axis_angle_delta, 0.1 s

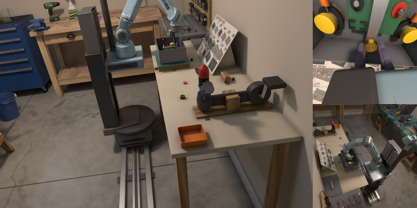R 436 -212 952, 0 1 -100, -37 93 0, 24. Base. Camera 226 -1924 1539, 1 85 -52, 99 -7 -11

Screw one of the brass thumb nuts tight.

position: -0.7 -0.1 0.1; rotation: 0.00 0.02 -1.00 27.0; gripper: 0.0
